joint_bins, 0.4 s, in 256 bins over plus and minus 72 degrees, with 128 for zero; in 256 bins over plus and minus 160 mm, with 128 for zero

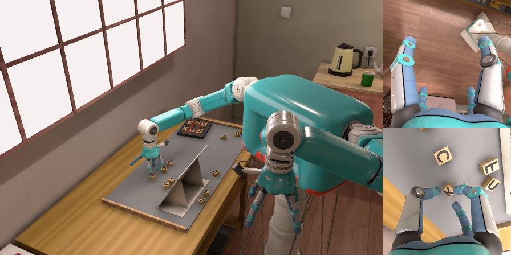R joints 13 57 -13 93 58 -93 -35, 393 -492 65, -1 1 -100, 67 74 0, 33, tips 0 -23 123, 23 0 123, 0 23 123, -98 0 106. L joints 94 68 -59 88 -74 112 -45, 465 319 461, 0 0 -100, 0 -100 0, 126, tips 0 73 123, 73 0 123, 0 -73 123, -73 0 123. Torso joints 530. Base. Camera 957 747 1043, -47 -73 -49, -84 54 -2

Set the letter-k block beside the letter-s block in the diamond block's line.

129 128 127 128 128 128 127 66 128 128 128 133 128 128 128 128 128 128 128 128 128 128 128 128 128 128 128 255 128 128 128 128 128 128 128 128 128 128 128 128 128 128 128 128
